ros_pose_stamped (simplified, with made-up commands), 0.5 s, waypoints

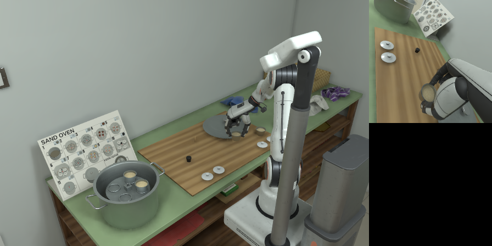R 528 -261 108, 1 -1 -100, 72 69 0, 27, tips 22 33 176, 22 100 178, 9 64 89, -15 60 80, -31 59 72. Base. Camera -504 925 1110, 67 -54 -51, -64 -77 -2
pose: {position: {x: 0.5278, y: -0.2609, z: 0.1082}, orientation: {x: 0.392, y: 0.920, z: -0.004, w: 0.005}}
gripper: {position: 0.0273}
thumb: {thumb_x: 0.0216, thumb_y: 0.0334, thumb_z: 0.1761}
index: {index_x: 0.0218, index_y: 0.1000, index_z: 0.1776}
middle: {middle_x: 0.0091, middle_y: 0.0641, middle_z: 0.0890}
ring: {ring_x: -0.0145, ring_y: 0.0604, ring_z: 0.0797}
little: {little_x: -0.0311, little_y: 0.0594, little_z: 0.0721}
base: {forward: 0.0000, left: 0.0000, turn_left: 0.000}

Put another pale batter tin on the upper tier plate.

pose: {position: {x: 0.5132, y: -0.0654, z: 0.1526}, orientation: {x: 0.391, y: 0.920, z: -0.002, w: 0.002}}
gripper: {position: 0.0125}
thumb: {thumb_x: 0.0225, thumb_y: 0.0436, thumb_z: 0.1743}
index: {index_x: 0.0229, index_y: 0.0903, index_z: 0.1759}
middle: {middle_x: 0.0091, middle_y: 0.0644, middle_z: 0.0890}
ring: {ring_x: -0.0149, ring_y: 0.0608, ring_z: 0.0791}
little: {little_x: -0.0303, little_y: 0.0589, little_z: 0.0722}
base: {forward: -0.0002, left: 0.0000, turn_left: 0.000}
